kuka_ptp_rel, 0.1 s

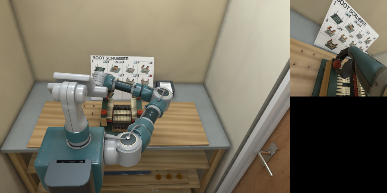R joints 87 32 -82 107 52 -95 86, 569 -40 157, 0 0 -100, 97 -25 0, 21, tips 8 29 123, 24 64 125, 6 65 125, -11 43 56, -22 42 51. Torso joints 681. Base. Camera -424 -153 996, 76 -9 -64, -6 -100 7

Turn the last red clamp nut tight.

GRIP(21.4)
SET_thumb({thumb_x 0.8, thumb_y -1.4, thumb_z 0.1})
